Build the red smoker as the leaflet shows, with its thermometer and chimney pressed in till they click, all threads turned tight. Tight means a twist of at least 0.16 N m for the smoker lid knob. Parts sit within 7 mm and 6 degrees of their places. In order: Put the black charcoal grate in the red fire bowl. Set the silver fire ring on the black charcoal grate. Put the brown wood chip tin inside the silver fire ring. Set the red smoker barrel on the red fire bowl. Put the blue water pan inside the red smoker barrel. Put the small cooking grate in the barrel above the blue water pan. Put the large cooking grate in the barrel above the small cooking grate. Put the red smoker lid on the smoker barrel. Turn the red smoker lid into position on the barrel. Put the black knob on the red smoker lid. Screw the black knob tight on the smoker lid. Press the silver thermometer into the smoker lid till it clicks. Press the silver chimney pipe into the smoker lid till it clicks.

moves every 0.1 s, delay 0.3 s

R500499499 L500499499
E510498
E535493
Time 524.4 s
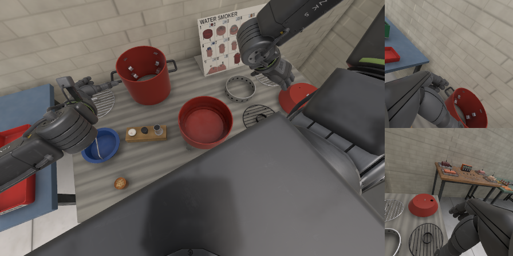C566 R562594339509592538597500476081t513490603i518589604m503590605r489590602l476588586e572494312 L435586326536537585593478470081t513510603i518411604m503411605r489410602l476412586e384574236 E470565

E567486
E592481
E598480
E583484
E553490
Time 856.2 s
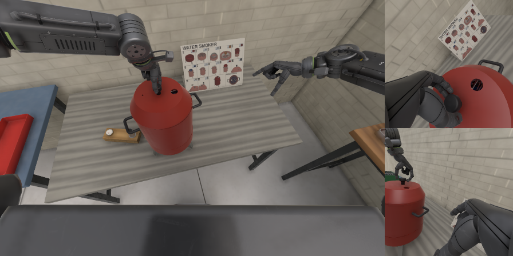C560 R565599356445582483444479580059t513491604i513588604m505536562r492534555l482532550e618546276 L469597350507597476525475406034t513484604i520437605m505437605r491466555l482468550e410525300 E500559

L498499498500484500500t500496500i500504500m500499500
Lt500501500i500499500m501500500
Lt501490497i499504499m500506498r500500499
Lt502480494i498509498m500510497r500500497l501499498
Lt502482495
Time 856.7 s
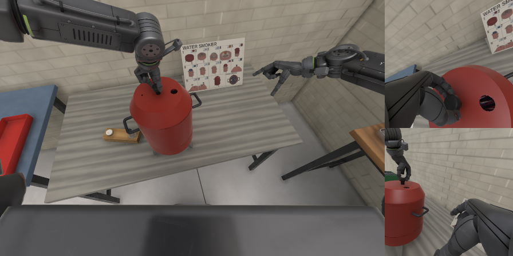C560 R565599355445582483444479580059t513491604i513588604m505536562r492534555l482532550e618546276 L469597350516597482564476427028t512481605i520441605m505439605r491466555l482468550e417520302 E500559

Lt502480494i499510497m499509497
Lr500500498l501500498
Lt502478493i499511497m500511497r500500498l500500498
L499499499500501500500r500500498
L499501499500505500500r500500498l500500498
L499502499500510500500
L499502499500516500500t502477492r500499498l500499498
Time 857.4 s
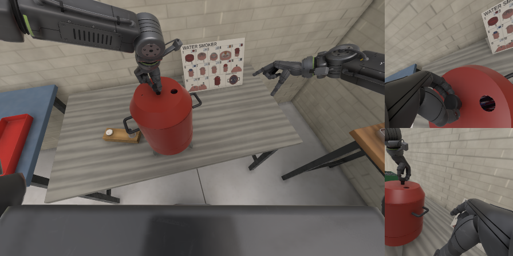C560 R565599355445582483444479580059t513491604i513588604m505536562r492534555l482532550e618546276 L469597350516597482564476427024t512479604i520442605m505441604r492466551l482467546e417519302 E500559

L500502499500521500500t502474491i498512497m499512496
L500502499500524499500t502471489i498514496m499513495
L500502499500525499500t501470488r500499499l500499499
L500503499500526499500
L501503499500526500500r500499499
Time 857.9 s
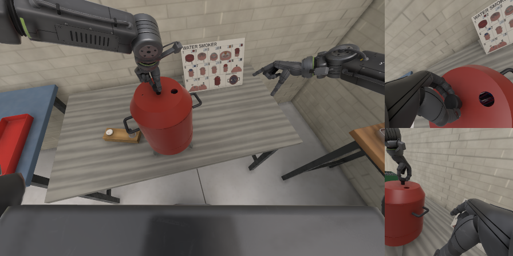C560 R565599356445582483444479580059t513491604i513588604m505536562r492534555l482532550e618546277 L469597350511597480550477416024t514479604i520442605m505442605r492466548l482466544e415521301 E500559

L501503499500526500500
L501503500500525500500t497471488i498515496r500499499
L501502499500520500500
L501503499499515500500
L500500500500498500500t494471488m501510496
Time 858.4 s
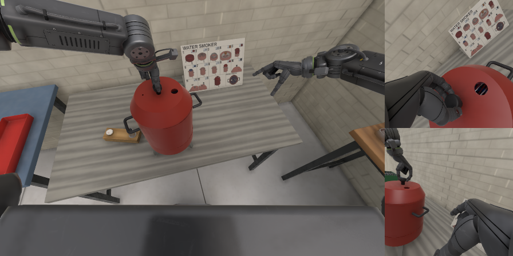C560 R565598356445582483444479580059t513491604i513588604m505536562r492534555l482532550e618547277 L469597351504597477517477404023t517478604i520442605m504443604r492464547l481465543e410523300 E500559

hold
hold
Lt493471488
hold
hold
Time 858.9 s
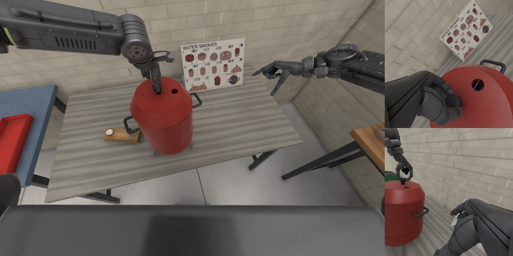C560 R565599356445582483444479580059t513491604i513588604m505536562r492534555l482532550e618546277 L469597351501597477509477403023t517478604i519442605m504443604r492464547l481465543e409523300 E500559

Lt493471488m501511496
hold
Lt496474490i499513496m500510496
Lt496488497i500506499m500505499
Lt500501500i500499500m499500500
Lm500499500
Lt500501500i500498500m500498500
Lt499501500i500498500m501497500
L499500498t499503500i500496500m501496500
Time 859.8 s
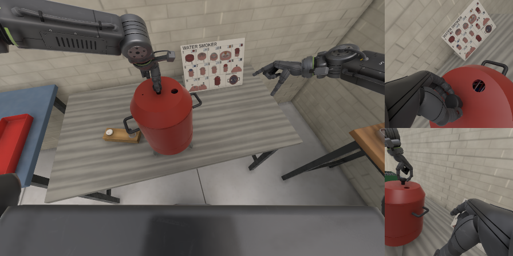C560 R565599356445582483444479580059t513491604i513588604m505536562r492534555l482532550e618546277 L469597351502597477510477403026t517480605i520441605m504442605r492464547l481465543e409523299 E500559

Lt497508500i500494500m501492500r500501504l500501503
Lt497506500i500496500m501495500r500501503
Lt497503500r500502506l501502505
Lr500500503l500500503
Lr500500503l500500502
Lr500500502l500500501
